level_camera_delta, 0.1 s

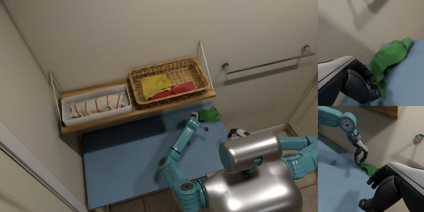R 404 1297 731, -41 91 11, -43 -30 85, 40, tips 15 20 124, 22 74 125, 4 74 126. L 188 1341 896, 2 99 16, -12 16 -98, 21, tips 15 -29 124, 21 -64 126, 4 -65 125. Base. Camera 1386, -3 79 61, 100 3 0

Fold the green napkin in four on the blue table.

R500500500500500500501t499501500i500500500m500500500 L503500501494491502500t500500500i500500500m500500500 B500500500
